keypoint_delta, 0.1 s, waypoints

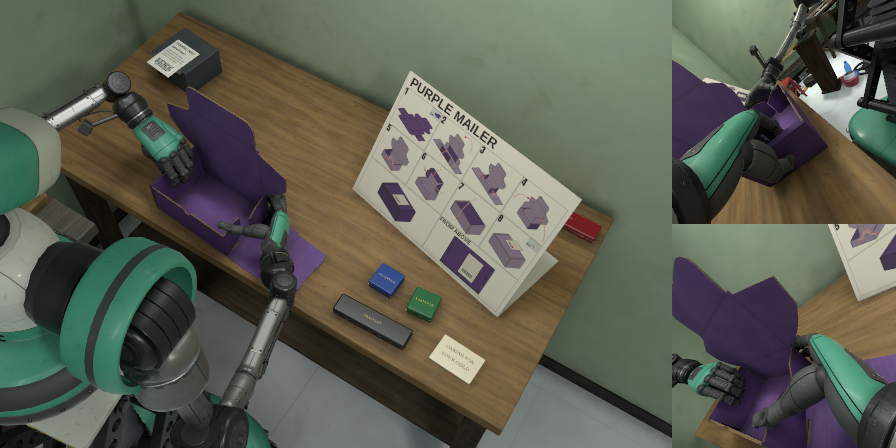R -190 1236 838, -77 16 61, 62 2 78, 96, tips 26 -17 120, 21 111 122, 4 111 122, -12 107 121, -28 104 103. L -353 1253 927, 19 97 -17, -71 25 66, 14, tips 16 -34 123, 21 -62 125, 4 -62 124, -12 -60 121, -27 -62 109. Base. Camera 2103, 0 84 54, 100 0 0

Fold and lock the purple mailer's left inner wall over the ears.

R499504500500501498499498499t488500500i500498500m500501500r500500500l500501499 L502510499505497493485504511t500494499i499505499m500500500r500501500l500501500 B500501500
